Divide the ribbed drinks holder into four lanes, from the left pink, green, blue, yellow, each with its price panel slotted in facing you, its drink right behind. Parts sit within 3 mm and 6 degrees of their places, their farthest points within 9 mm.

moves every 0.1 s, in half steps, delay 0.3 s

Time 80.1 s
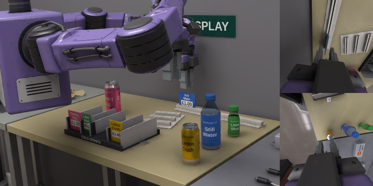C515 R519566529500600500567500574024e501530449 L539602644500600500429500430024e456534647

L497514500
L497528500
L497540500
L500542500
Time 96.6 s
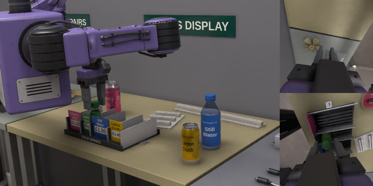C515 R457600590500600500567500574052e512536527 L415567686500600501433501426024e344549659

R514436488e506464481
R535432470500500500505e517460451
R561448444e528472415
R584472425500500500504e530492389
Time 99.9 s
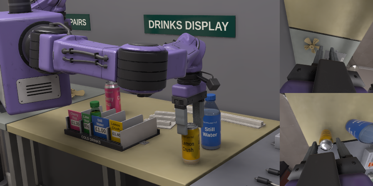C515 R529602525500600500567500574063e499540447 L415567685500600501433501426024e344549659

hold
hold
R500500500500500500493
hold
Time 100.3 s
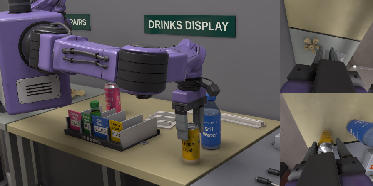C515 R529605525500600500567500574063e499541447 L415567685500600501433501426024e344549659

R500500500500500500493
hold
R500500500500500500493
hold
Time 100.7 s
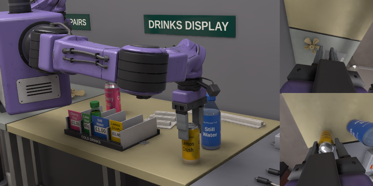C515 R529605525500600500567500574049e499541447 L415567685500600501433501426024e344549659

R500500500500500500493
R500500500500500500504
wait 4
R500488500
R496476502
R484456515
R466444531
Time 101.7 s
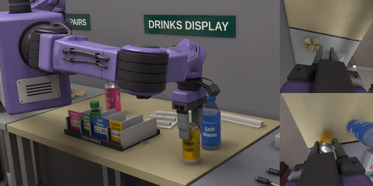C515 R529605525500600500567500574049e499541447 L415567685500600501433501426024e344549659

R447438549e523490526
R432442563e532490537
R423448571e539490552
R420454573
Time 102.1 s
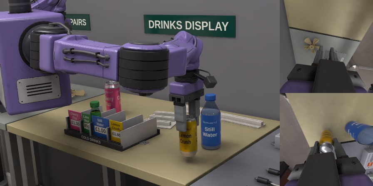C515 R526598527500600500567500574049e500539448 L415567685500600501433501426024e344549659

R419458575
R419462575
R418468576
R416474578e537478596
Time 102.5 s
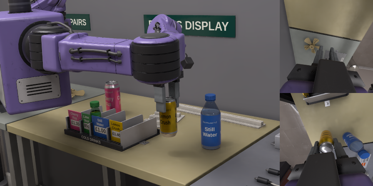C515 R513588540500600499567500574049e507537456 L415567685500600501433501426024e344549659

R416484578
R419494575
R432514563
R451530545
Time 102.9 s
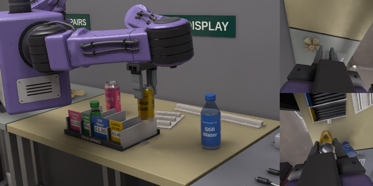C515 R498582554501600499567500574049e515531472 L415567685500600501433501426024e344549659

R473536524e506524535
R490528508
R500516500
hold
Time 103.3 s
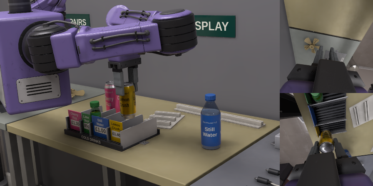C515 R484584566500600499567500574049e518529490 L415567686500600501433501426024e344549659

hold
hold
R500506500
R500514500
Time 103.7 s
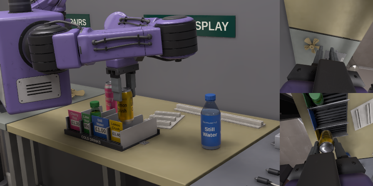C515 R483588567500600500567500574049e519533491 L415567685500600501433501426024e344549659

R500528500
R500540500
R500548500e500534500
R500548500e499538501
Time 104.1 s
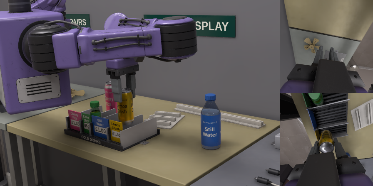C515 R483589567500600500567500574049e519533491 L415567685500600501433501426024e344549659

R500538500
R499524499
R499512499
hold
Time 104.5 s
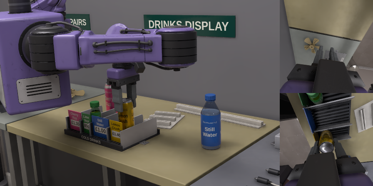C515 R483598568500600500567500574049e519539492 L415567685500600501433501426024e344549659

hold
R500502500
hold
R500504500500502500524
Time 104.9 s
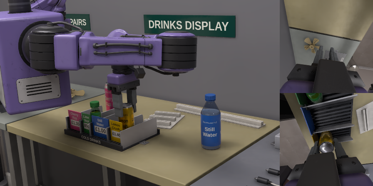C515 R483601568500600500567500574049e519541492 L415567685500600501433501426024e344549659

hold
hold
hold
R500496500
R500486500
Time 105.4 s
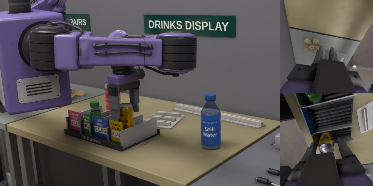C515 R483601568500600500568500574073e519541492 L415567685500600501433501426024e344549659

R500470500
R500444500
R506422497500500500488e498452496
R533418490e497460473
R567426480500500500489
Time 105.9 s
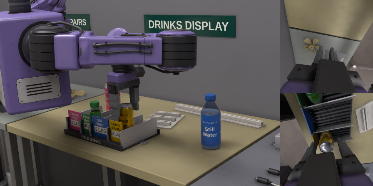C515 R483599568500600500568500574073e519539492 L415567685500600501433501426024e344549659

R596444474
R609458469499500501495
R616468467e489502447
R617474468
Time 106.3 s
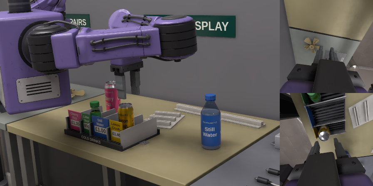C515 R491583565500600500568500574049e518531484 L415567686500600501433501426024e344549659

R617480468
R619484467
R620488466e495510482
R617494466e497512489
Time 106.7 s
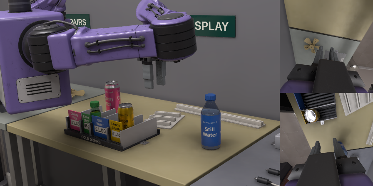C515 R513577559499600500568501574044e516531475 L415567685500600501433501426024e344549659

R609504469e500516497
R596512474
R564520483
R535526491
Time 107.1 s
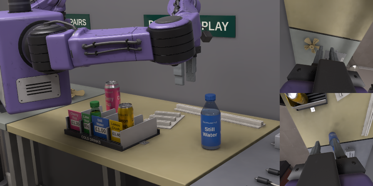C515 R532575554499600500568501574044e515532473 L415567685500600501433501426024e344549659

R511520497
hold
hold
hold
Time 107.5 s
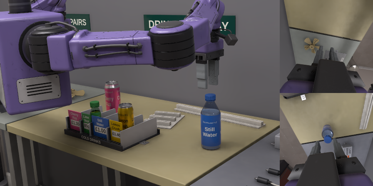C515 R546578550499600500568501574044e515534473 L415567685500600501433501426024e344549659

hold
R504512501
R506526503
R506540503
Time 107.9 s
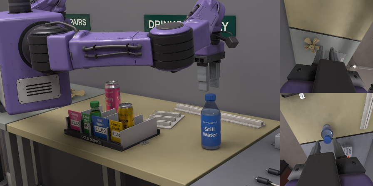C515 R546579550500600499568501574044e515535473 L415567685500600501433501426024e344549659

R503542500
R503532500
R500520500e499518499
R500508500e500510500
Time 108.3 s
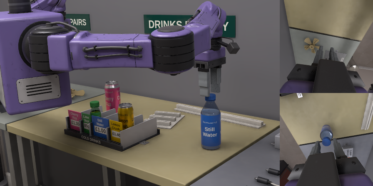C515 R547584550499600499568501574044e515537473 L415567685500600501433501426024e344549659

Re500504500
hold
R500498500500500500493
hold
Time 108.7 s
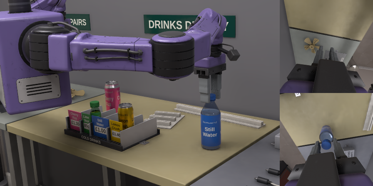C515 R547588550500600499568501574044e515539473 L415567685500600501433501426024e344549659

hold
R500500500500500500493
hold
R500500500500500500493
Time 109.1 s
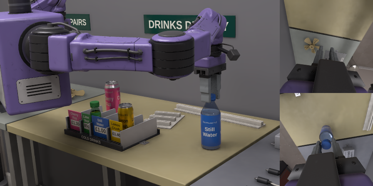C515 R547588550500600499568501574037e515539473 L415567685500600501433501426024e344549660

hold
R500500500500500500493
R500500500500500500504
hold
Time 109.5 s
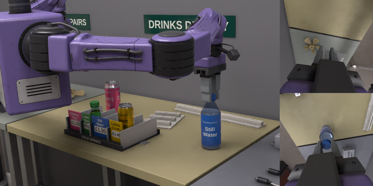C515 R547588550500600499568501574030e515539473 L415567685500600501433501426024e344549660

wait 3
R500488500
R496472502
R479446508
R457426518e500466500
R435412525e500456506
R421408531501498499500e501452511
R413412534e499446516
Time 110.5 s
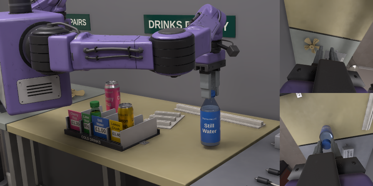C515 R546584550499600499568501574030e515537473 L415567685500600501433501426024e344549660

R408416536e500446524
R404420537
R403424539
R399428541
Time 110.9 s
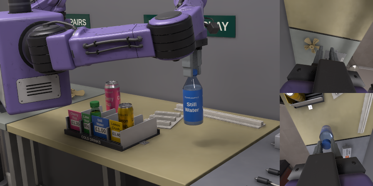C515 R533568556500600500567500574030e515528475 L415567685500600501433501426024e344549659

R396434541
R392442542e490444547
R389450543e489448554
R388464544
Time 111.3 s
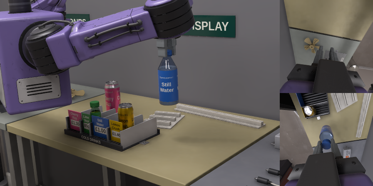C515 R515554563500600500567500574030e515517481 L415567685500600501433501426024e344549659

R386480545
R389510543
R397540539e495496568
R419574530e507524561
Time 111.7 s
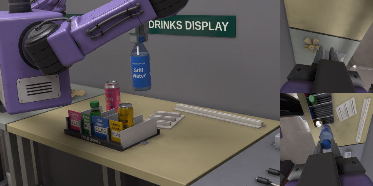C515 R494544571500600500567500574030e512506491 L415567685500600501433501426024e344549659

R443598521e515544552
R468602512e517550535
R483592504e517552523
R493566502e512538514
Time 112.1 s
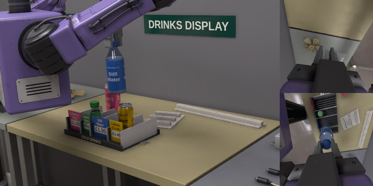C515 R475551579501600500567500574030e511504503 L415567686500600501433501426024e344549659

R497542500
R499520499
hold
hold
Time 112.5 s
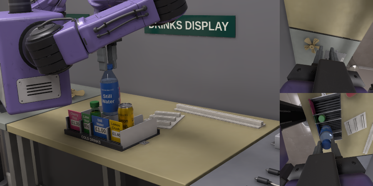C515 R471568580500600500567500574030e514513508 L415567686500600501433501426024e344549659

hold
R500504500
R501514501
R500530500
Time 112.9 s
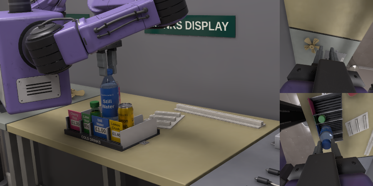C515 R471571580500600500567500574030e515515509 L415567685500600501433501426024e344549659

R500540500
R499546499
R499544499e507532504
R499532499
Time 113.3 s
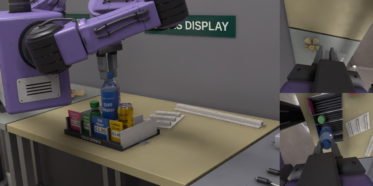C515 R471576580500600500567500574030e515517509 L415567686500600501433501426024e344549659

R500520500
R500508500
hold
hold
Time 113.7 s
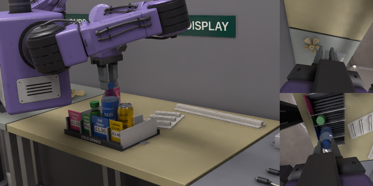C515 R471583580500600500567500574030e516521510 L415567685500600501433501426024e344549659

R501500499500500500524 L510500492500500500504
L522502482500502500514e506486508
R501490499 L543506461500504500500e512474516
R501474499 L562508446500506500514e524470527
R504448496 L579510431500506500500
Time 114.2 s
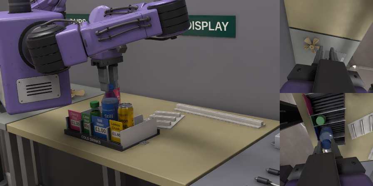C515 R471583580500600500567500574038e516522510 L416567685500600501433501426028e344549660

R511428488 L588512423500508500513
R534428469e499470448 L592514419500510500500
R561440444 L593514417499512499507
R581458428 L595512416500512497500
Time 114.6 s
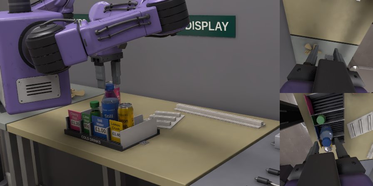C515 R471579580500600500567500574054e516519509 L426568676500600501431500428052e349544664

R588468420e498508385 L598512416500512497500
R589478419e492516390 L595514416499512499500
R589482419e486522393 L593516417499512499500
R589490419e479524398 L594518420499512499500
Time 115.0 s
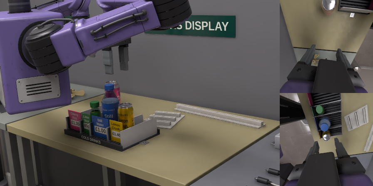C515 R480567572500600500567500574054e516515495 L443571661500600501426500433072e363537674

R589496419e475528405 L594518420500512497500
R582506424e473528416 L595518419500512497500
R572514433e475530435 L593520417501510499500
R550520454 L594522420499510499500
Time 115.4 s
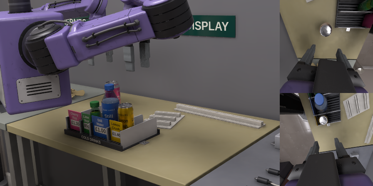C515 R497563557500600501567500574054e513519475 L461574646500600501421500439072e385529680

R530520473 L592526422499510499500e620494471
R512514489 L586530429499508499500e609504466
L573532437500506497500e596510463
L550532456500504497500e561514474
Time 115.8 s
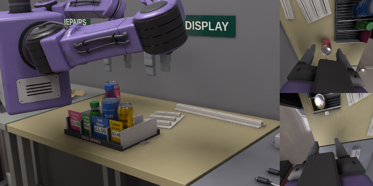C515 R510565544499600500567500574054e509524461 L478578630500600501417500445072e410524678

L527528476
L510518492
R499500501
hold
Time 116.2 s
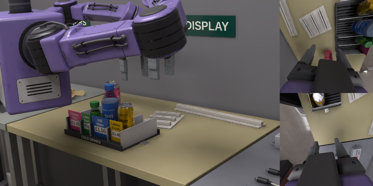C515 R512567543500600500567500574054e508525460 L492585617500600501414500449072e429526671

hold
hold
B500500505
B500500517
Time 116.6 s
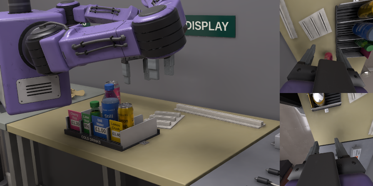C515 R512567543500600500567500574054e508525460 L493587617501600500414501449072e429526671

B500500535
L499500504 B500500552
R497498506500498500500 L497500506 B500500562
B500500564
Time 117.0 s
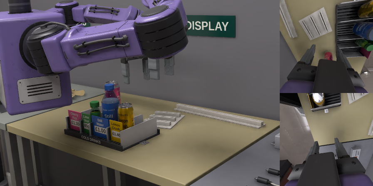C515 R512567544500600500566500575054e510525462 L492586618501600501415501447072e427526672

B500500559
B500500550
B500500535
B500500516
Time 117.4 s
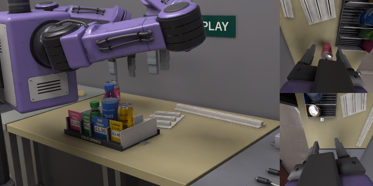C515 R510567566500600500549500587054e525525487 L476587635501600501427501432072e399526674

R503502497500502500500 L503500497
hold
R501500496
hold
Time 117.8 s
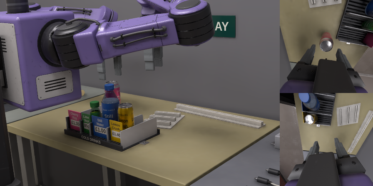C515 R507567575500600500541500591054e529525495 L467586641501600501433501426072e390527673

hold
hold
hold
hold
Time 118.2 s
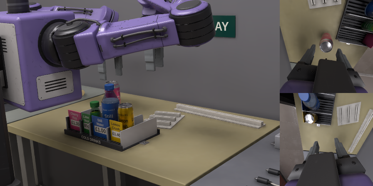C515 R508567574500600500542500591054e528525494 L468586640500600501433501426072e391526673

L500510500
L499522501
L499540501
L500548500
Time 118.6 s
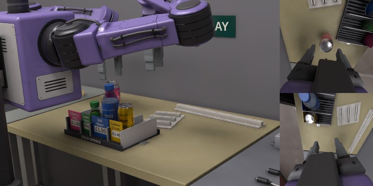C515 R508567574500600500542500591054e528525494 L468586640501600501433501426072e391526673

L500548500
L500538500
L500526500e501522501
L500516500e499514501
